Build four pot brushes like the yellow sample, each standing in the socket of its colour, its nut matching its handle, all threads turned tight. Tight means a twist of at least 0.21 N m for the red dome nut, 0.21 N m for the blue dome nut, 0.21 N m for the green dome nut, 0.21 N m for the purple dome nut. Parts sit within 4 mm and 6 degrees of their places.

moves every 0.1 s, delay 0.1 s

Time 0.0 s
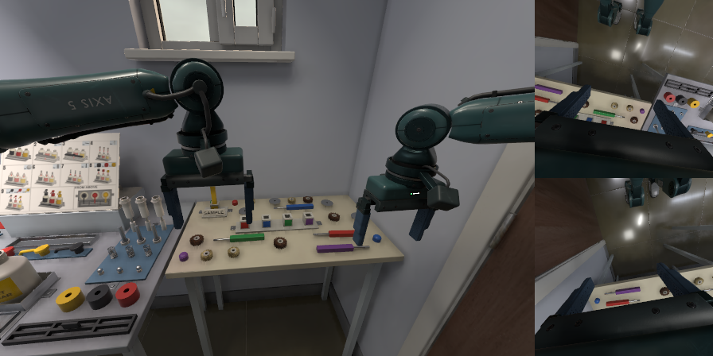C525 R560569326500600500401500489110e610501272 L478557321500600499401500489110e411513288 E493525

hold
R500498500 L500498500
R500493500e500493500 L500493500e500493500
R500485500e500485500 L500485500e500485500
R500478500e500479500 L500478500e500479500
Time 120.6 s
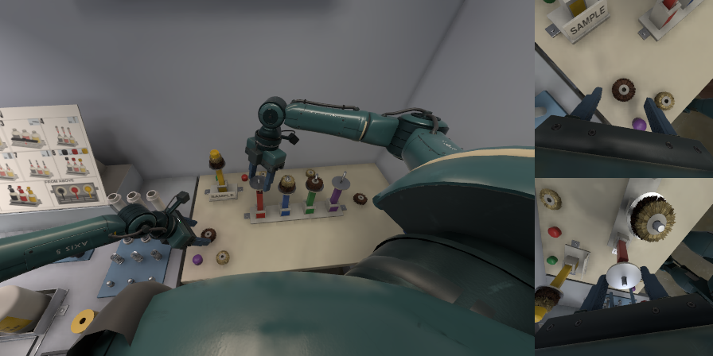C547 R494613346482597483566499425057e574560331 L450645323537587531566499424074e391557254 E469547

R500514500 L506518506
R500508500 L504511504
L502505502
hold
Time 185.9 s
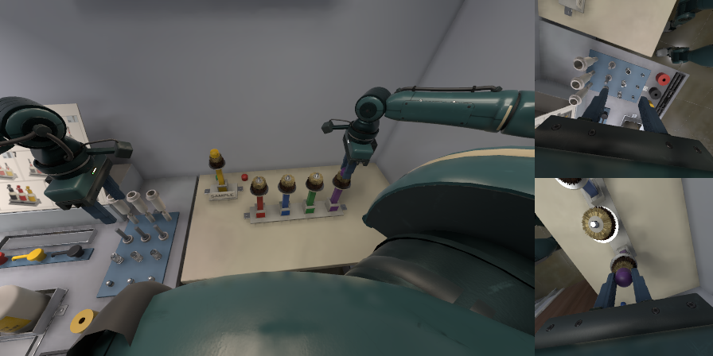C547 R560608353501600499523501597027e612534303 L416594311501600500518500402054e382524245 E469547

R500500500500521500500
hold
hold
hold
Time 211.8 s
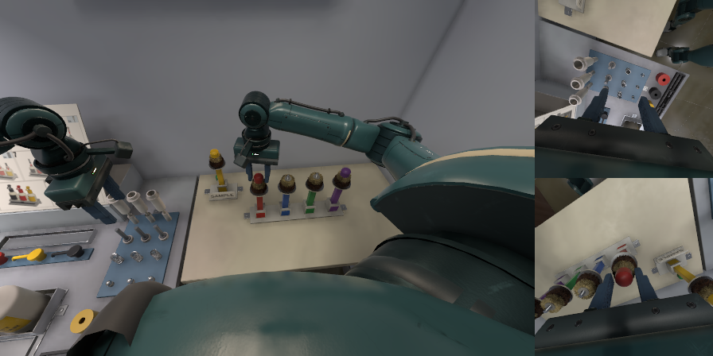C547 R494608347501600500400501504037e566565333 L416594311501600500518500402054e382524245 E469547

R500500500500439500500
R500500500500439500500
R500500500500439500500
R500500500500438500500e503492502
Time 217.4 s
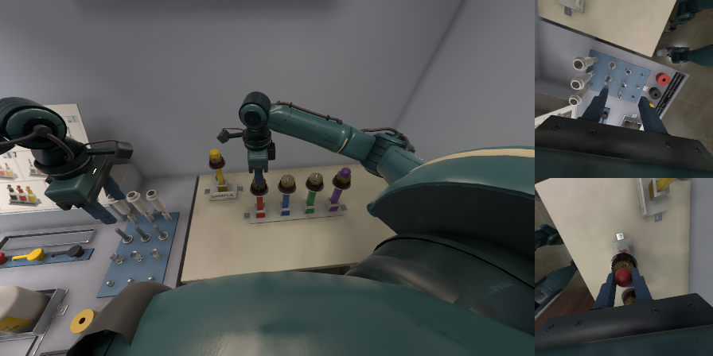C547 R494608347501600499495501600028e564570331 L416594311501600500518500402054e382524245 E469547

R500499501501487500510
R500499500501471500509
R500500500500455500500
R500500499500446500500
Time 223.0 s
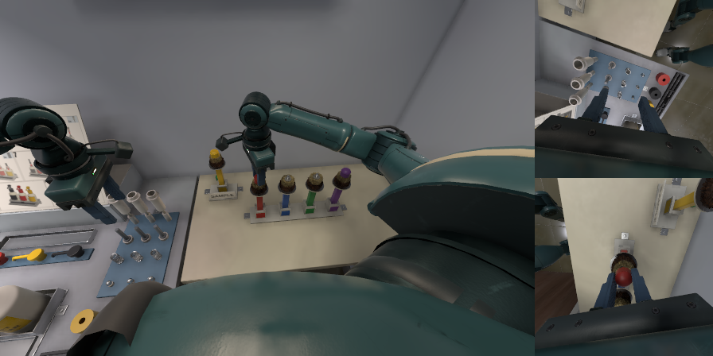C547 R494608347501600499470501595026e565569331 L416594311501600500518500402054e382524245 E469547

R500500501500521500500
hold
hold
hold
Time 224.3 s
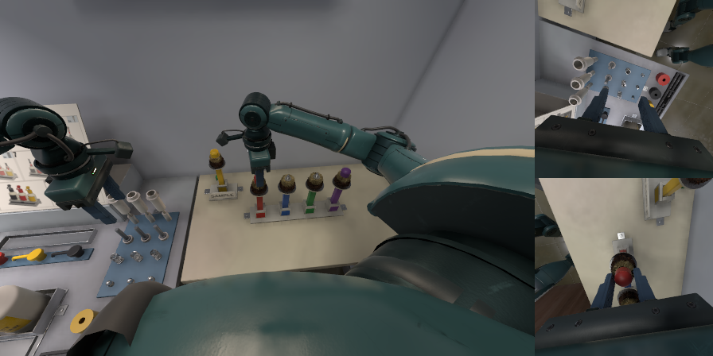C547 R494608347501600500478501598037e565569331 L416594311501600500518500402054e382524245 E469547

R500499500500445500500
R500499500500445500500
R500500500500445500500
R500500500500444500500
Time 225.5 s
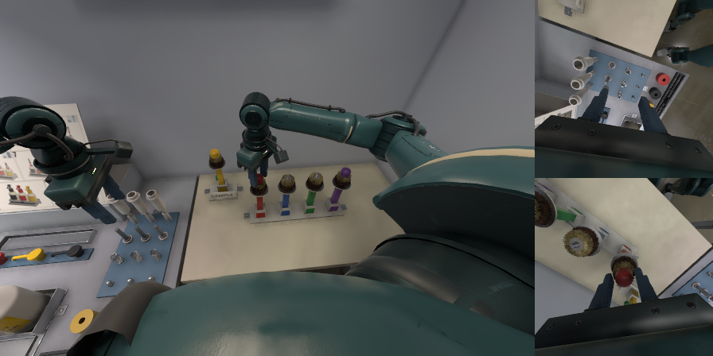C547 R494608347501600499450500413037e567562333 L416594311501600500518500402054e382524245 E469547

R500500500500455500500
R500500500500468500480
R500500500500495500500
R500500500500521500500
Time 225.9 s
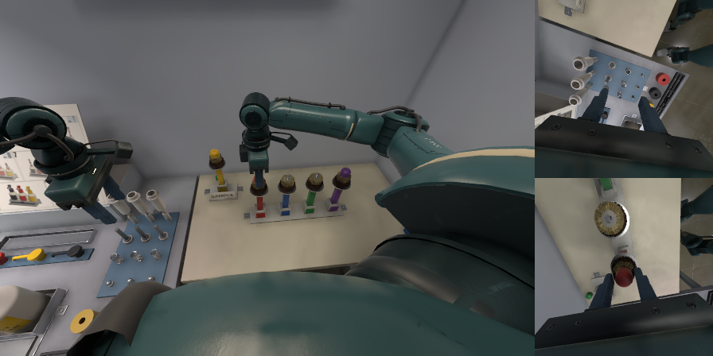C547 R494608347501600499513499401032e567559334 L416594311501600500518500402054e382524245 E469547

R500500500500541500500
R500500500500554500500
R500500500500558500500
R500500500500560500500e500504499
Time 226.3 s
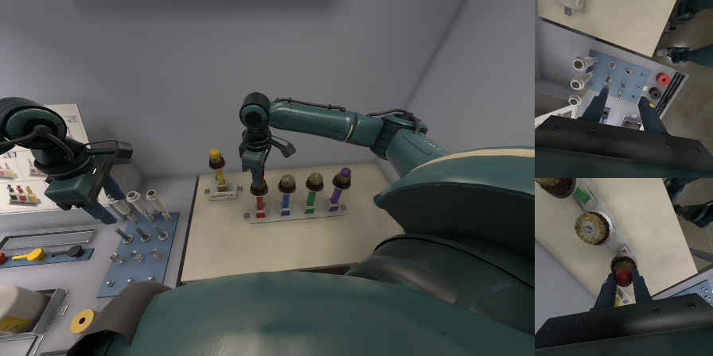C547 R494608347501600499462500407026e567561334 L416594311501600500518500402054e382524245 E469547

R500500500500559500500
R500500500500560500500
R500500500500559500500
R500500501500561500500
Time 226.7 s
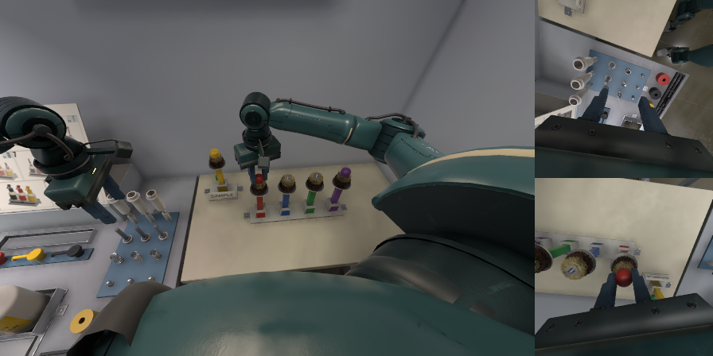C547 R494608346501600499405501469026e567563333 L416593311501600500518500402054e382524245 E469547

R500500501500560500500
R500500500500559500500e499505498
R500500500500549500500
R500500500500537500500
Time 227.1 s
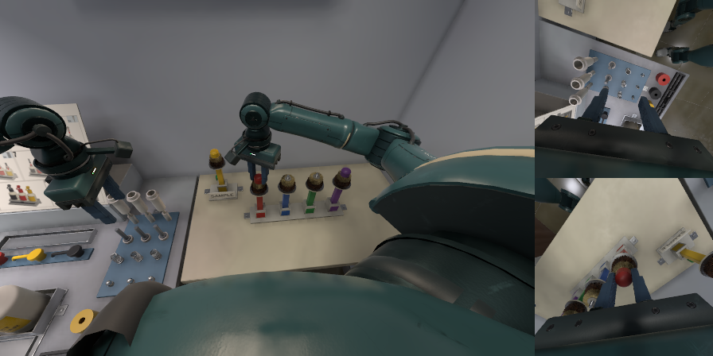C547 R494608347501600499415501553026e566567332 L416593311501600500518500402054e382524245 E469547

R500500500500522500500
hold
hold
hold
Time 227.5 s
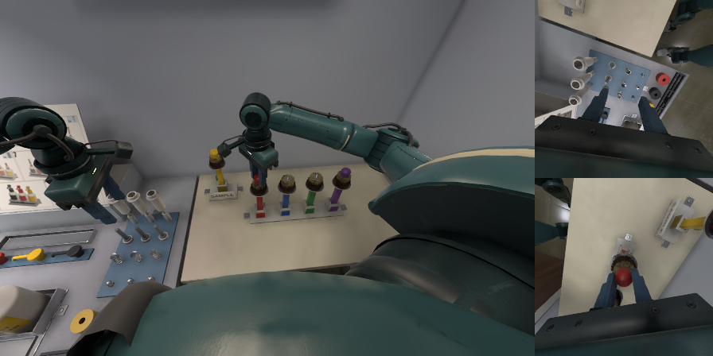C547 R494608346501600499438501578026e566568331 L416594311501600500518500402054e382524245 E469547

R500500501500502500515
hold
R500500500
hold
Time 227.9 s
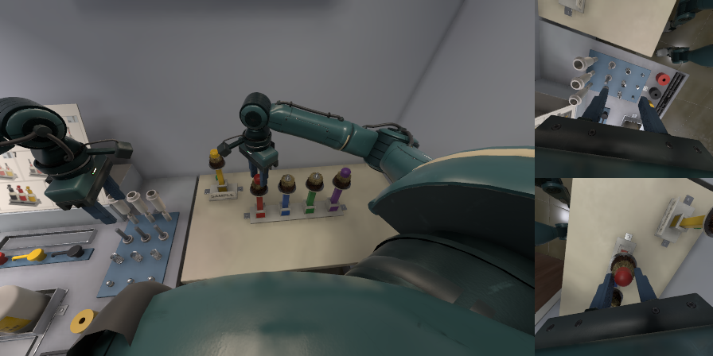C547 R494608347501600499439501579040e566568331 L416594311501600500518500402054e382524245 E469547

hold
hold
R500495500
R501489500
R504475500500499500500e504479507
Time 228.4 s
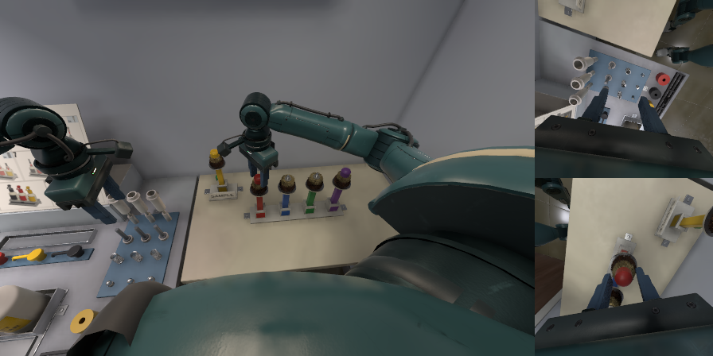C547 R494608347501600499439501579041e566568332 L416594311501600500518500402054e382524245 E469547

R509463499500498500500e511466509
R519462498499496501500e519468504
R530471497498492501511
R542489497497487502500
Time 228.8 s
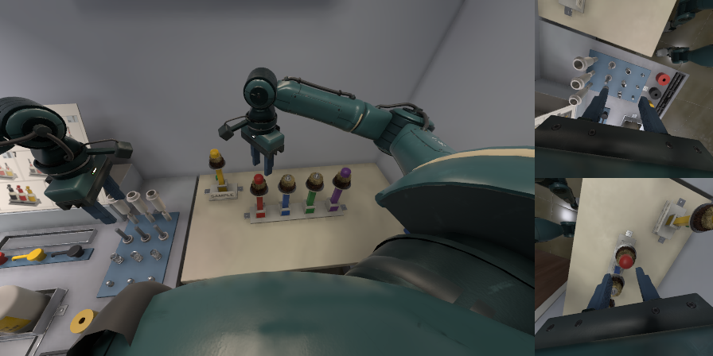C547 R498594346500600499436501577041e570557334 L416594311501600500518500402054e382524245 E469547

R548505497496483504500
R552515496494480504500
R552518496494477504500
R551518496494476503500
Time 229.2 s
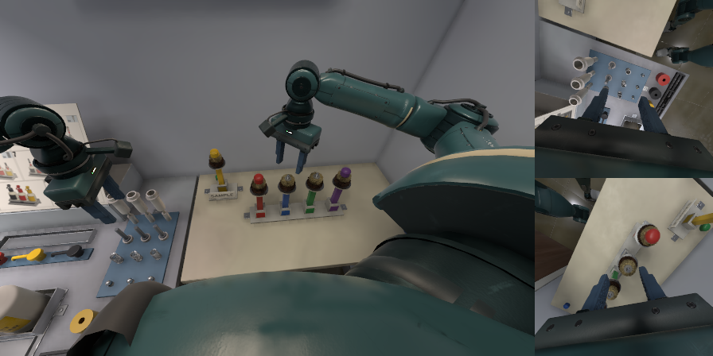C547 R518594345496600493420501560052e590552325 L416593311501600500518500402054e382524245 E469547

R552518496493476502500
R552518496493477502500
R553518496493477502500
R554519495493476501500
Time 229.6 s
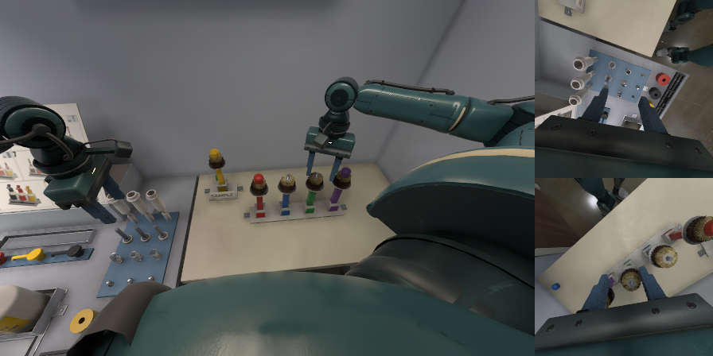C547 R540602343495598481404501530052e605544312 L416593311501600500518500402054e382524245 E469547

R553518496493476500500
R553518496493476500500
R554518496493476499500
R554518496493476498500
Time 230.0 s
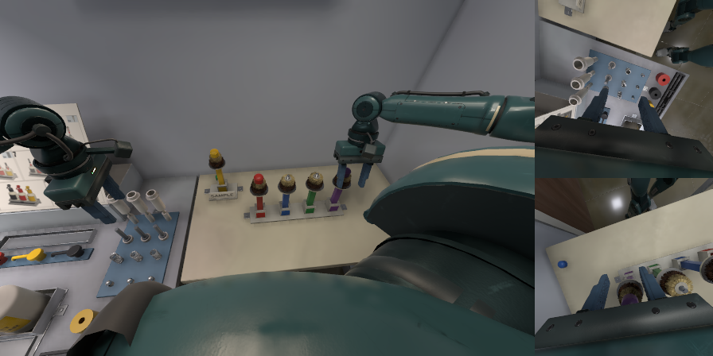C547 R563609340502595470400501495052e611536304 L416593311501600500518500402054e382524245 E469547

R555517497493476498500
R556517498493476497500
R556518497493477496500
R554520496494479496500
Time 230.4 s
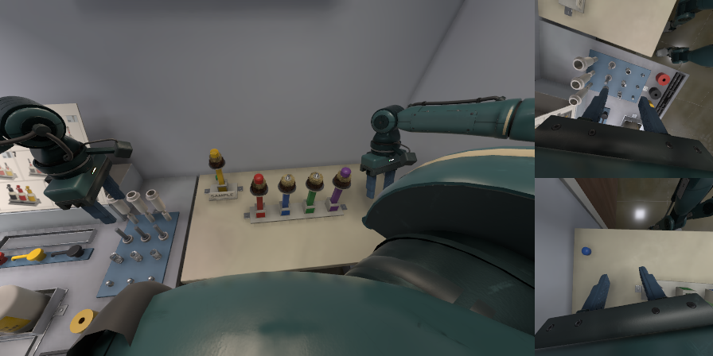C547 R586617339516592463408500461052e612533301 L416593311501600500518500402054e382524245 E469547

R552522496496482497500
R546526495497486498500
R538529493498491498500
R527528491499495499500
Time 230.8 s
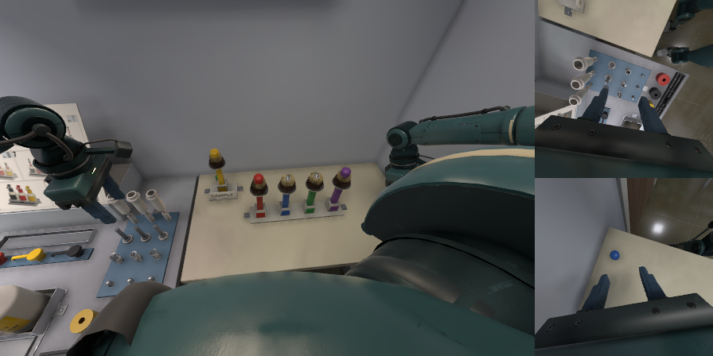C547 R608626336529588462421500438052e613532301 L416593311501600500518500402054e382524245 E469547

R516523492
R508515495
R503508498
hold
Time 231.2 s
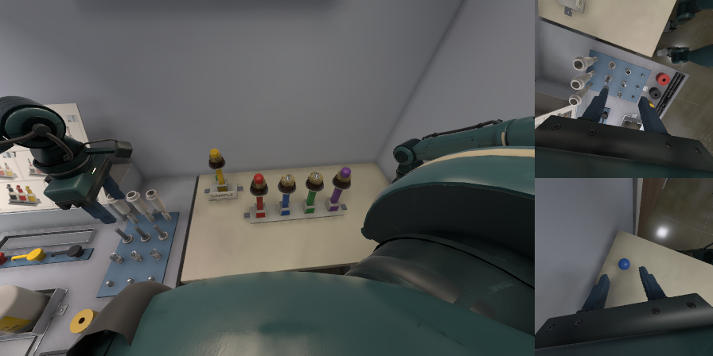C547 R617636333532587463424500435052e612535302 L416593311501600500518500402054e382524245 E469547

hold
hold
R502505498
R504512495
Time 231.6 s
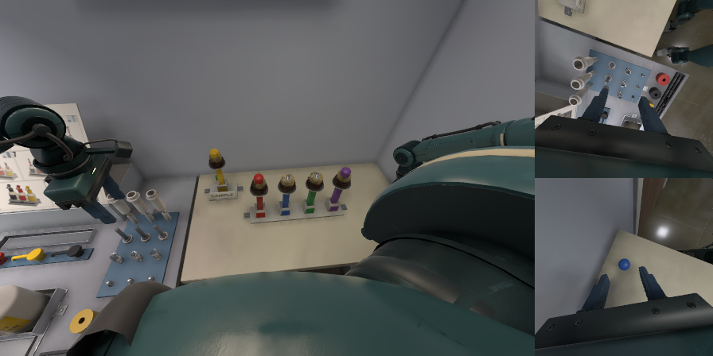C547 R617637333532587463424500435052e612535302 L416593311501600500518500402054e382524245 E469547

R506520493
R507524491
R508526490
R508524491
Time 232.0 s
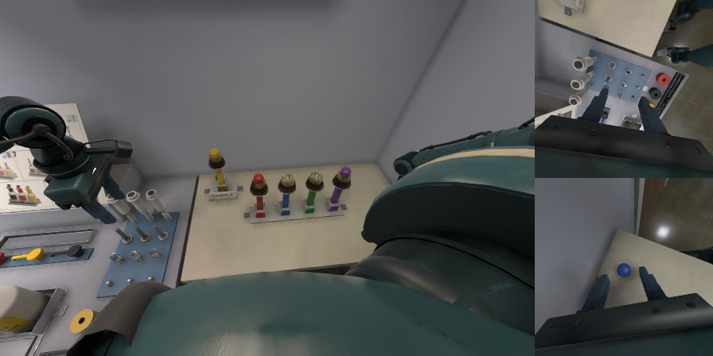C547 R620646329532587463424500435052e611538304 L416593311501600500518500402054e382524245 E469547

R506517494
R503511496
R502505498
hold
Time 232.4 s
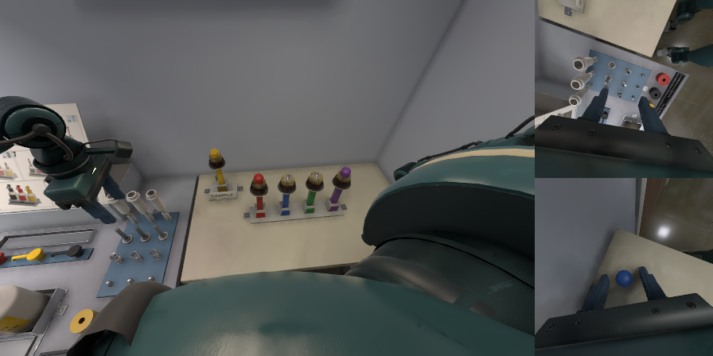C547 R622653327532587463424500435052e610542305 L416593311501600500518500402054e382524245 E469547

hold
R500500500500500500462
hold
hold
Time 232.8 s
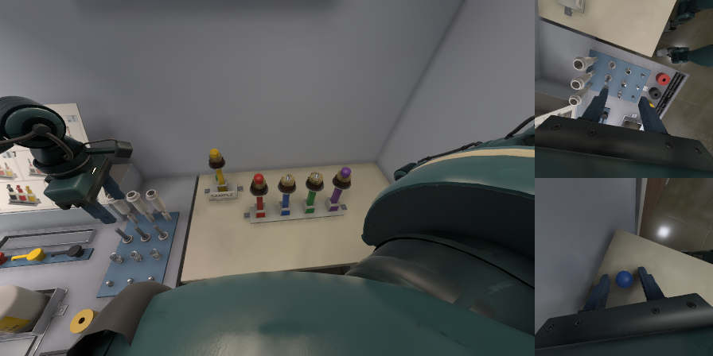C547 R622653327532587463424500435045e610542305 L416593311501600500518500402054e382524245 E469547

hold
hold
hold
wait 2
R500495500
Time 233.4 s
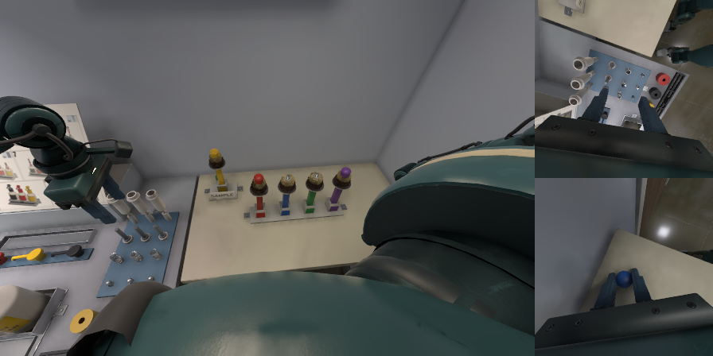C547 R622653327532587463424500435026e610543305 L416593311501600500518500402054e382524245 E469547

R500488500
R499474501500499500500
R498461501500498500500
R495451501500495500500e509466481
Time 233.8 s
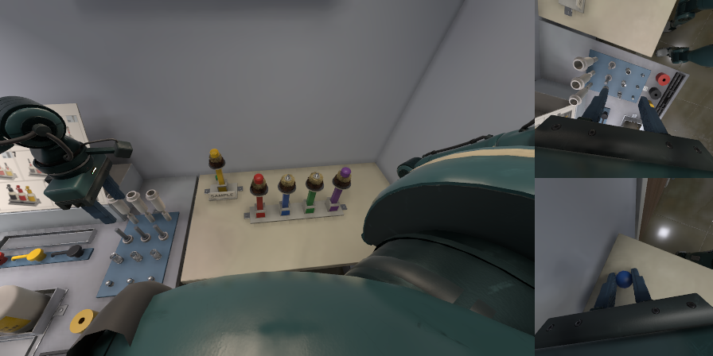C547 R622645327532587464425500434026e611538303 L416593311501600500518500402054e382524245 E469547

R492446502500491500500
R487447503499484500500
R480450505499478499500
R468459507499473500500
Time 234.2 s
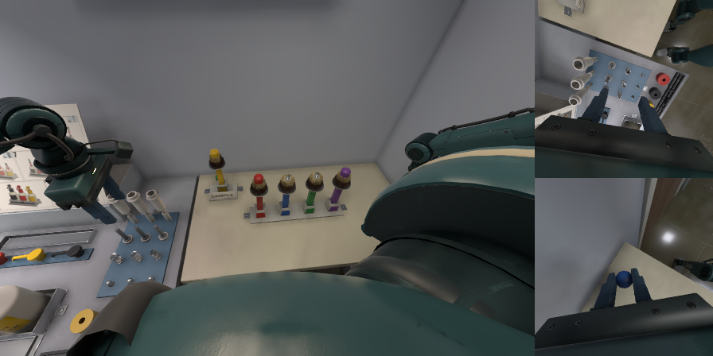C547 R617623328538587470438500422026e614524295 L416594311501600500518500402054e382524245 E469547

R459470510499470500500
R452478511500469500500
R448483512500468500500
R448485512500469500500
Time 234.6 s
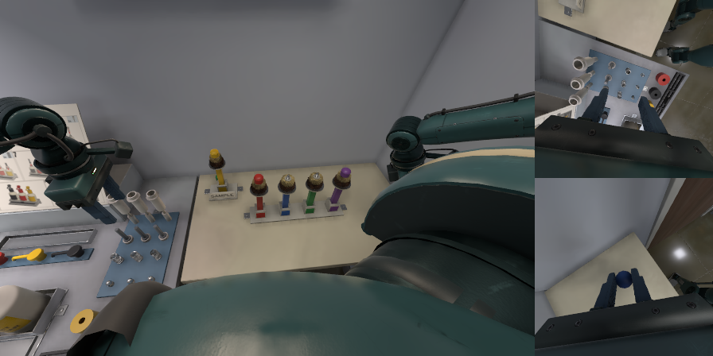C547 R599610333548587489477500403026e614519292 L416594311500600500518500402054e382524245 E469547

R447485512499469500500
R447484512500469500500
R446484512500469500500
R446484511500469500500
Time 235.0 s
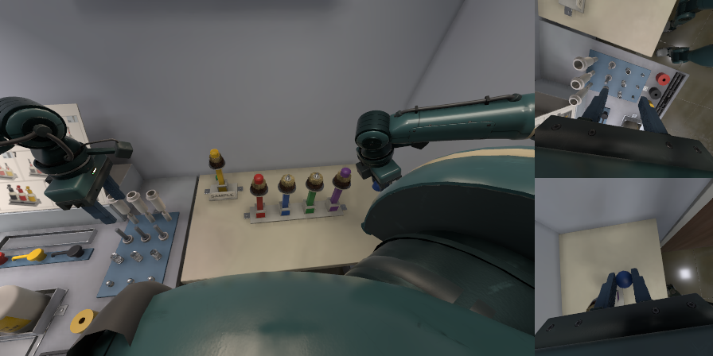C547 R577603338548587511523499403026e613527299 L416594311500600500518500402054e382524245 E469547

R446484511500469500500
R446485512500470500500
R444485511500469500500
R444484511500469500500e471532528
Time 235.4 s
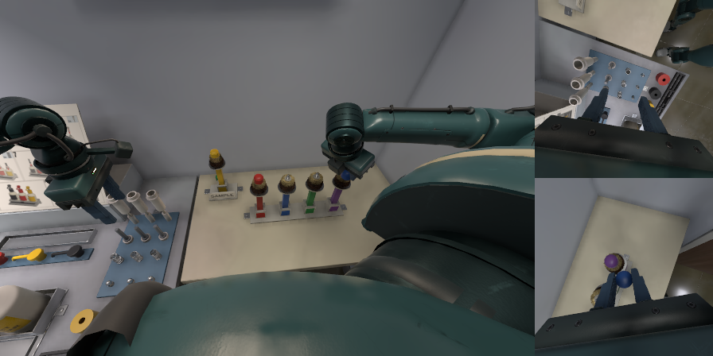C547 R553597343538588530564499423026e607543309 L416594311500600500518500402054e382524245 E469547

R445484511500470501500
R444486510500473501500e464520527
R446491509500478500500e463512527
R455503507500485500500e468502522
